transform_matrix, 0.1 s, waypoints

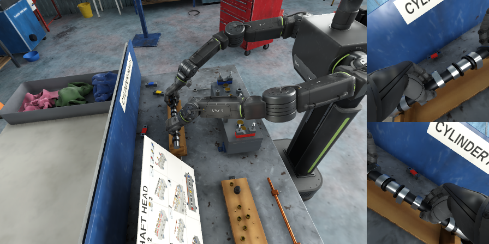R 725 -61 75, -1 21 -98, 100 1 -1, 17, tips 12 25 105, 20 55 105, 5 54 106, -8 34 55, -18 33 50. L 727 114 72, 1 -21 -98, -100 -1 0, 14, tips 13 -22 105, 20 -51 106, 5 -48 106, -9 -33 55, -18 -32 50. Base. Camera 672 728 773, 1 -68 -73, -99 8 -9
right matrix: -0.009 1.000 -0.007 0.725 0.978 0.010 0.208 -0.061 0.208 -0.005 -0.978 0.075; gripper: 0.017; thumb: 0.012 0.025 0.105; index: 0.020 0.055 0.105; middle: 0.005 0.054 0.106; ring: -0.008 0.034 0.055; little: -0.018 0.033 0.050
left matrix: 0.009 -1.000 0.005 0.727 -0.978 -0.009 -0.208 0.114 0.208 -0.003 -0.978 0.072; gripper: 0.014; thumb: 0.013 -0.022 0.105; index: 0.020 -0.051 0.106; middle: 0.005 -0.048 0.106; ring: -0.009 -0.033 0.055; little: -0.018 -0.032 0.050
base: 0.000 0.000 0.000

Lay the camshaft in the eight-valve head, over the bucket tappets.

right matrix: -0.015 1.000 -0.003 0.725 0.979 0.015 0.204 -0.061 0.204 0.000 -0.979 0.119; gripper: 0.000; thumb: 0.019 0.066 0.078; index: 0.017 0.033 0.095; middle: 0.004 0.030 0.091; ring: -0.008 0.034 0.053; little: -0.018 0.033 0.048
left matrix: 0.010 -1.000 -0.001 0.726 -0.978 -0.010 -0.208 0.113 0.208 0.003 -0.978 0.118; gripper: 0.000; thumb: 0.019 -0.067 0.078; index: 0.015 -0.025 0.093; middle: 0.003 -0.027 0.091; ring: -0.009 -0.034 0.053; little: -0.018 -0.033 0.048
